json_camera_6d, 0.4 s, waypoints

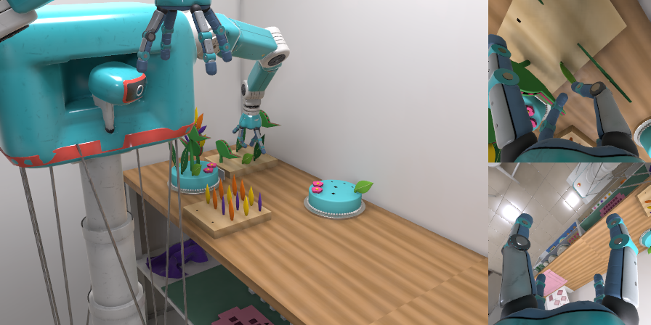R -88 -157 757, 0 93 37, 82 -21 53, 126, tips 0 -73 123, 72 0 123, 0 72 123, -72 0 123. L 16 -68 1841, -7 88 47, 83 -21 52, 13, tips 0 13 123, 96 0 108, 0 -13 123, -95 0 110. Base. Camera 738, -1 -93 -37
{"right": {"position": [-0.088, -0.157, 0.757], "rotation": [-0.567, -0.303, 0.766, 0.824, -0.214, 0.525], "gripper": 0.126, "thumb": [0.000, -0.073, 0.123], "index": [0.072, 0.000, 0.123], "middle": [0.000, 0.072, 0.123], "ring": [-0.072, 0.000, 0.123]}, "left": {"position": [0.016, -0.068, 1.841], "rotation": [-0.561, -0.421, 0.713, 0.825, -0.210, 0.525], "gripper": 0.013, "thumb": [0.000, 0.013, 0.123], "index": [0.096, 0.000, 0.108], "middle": [0.000, -0.013, 0.123], "ring": [-0.095, 0.000, 0.110]}, "base": [0.000, 0.000, 0.000]}

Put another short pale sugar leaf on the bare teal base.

{"right": {"position": [-0.087, -0.156, 0.756], "rotation": [-0.567, -0.304, 0.766, 0.824, -0.214, 0.525], "gripper": 0.126, "thumb": [0.000, -0.073, 0.123], "index": [0.072, 0.000, 0.123], "middle": [0.000, 0.072, 0.123], "ring": [-0.072, 0.000, 0.123]}, "left": {"position": [0.015, -0.043, 1.851], "rotation": [-0.561, -0.421, 0.713, 0.825, -0.210, 0.525], "gripper": 0.012, "thumb": [0.000, 0.012, 0.122], "index": [0.096, 0.000, 0.109], "middle": [0.000, -0.013, 0.123], "ring": [-0.097, 0.000, 0.108]}, "base": [0.000, 0.000, 0.000]}
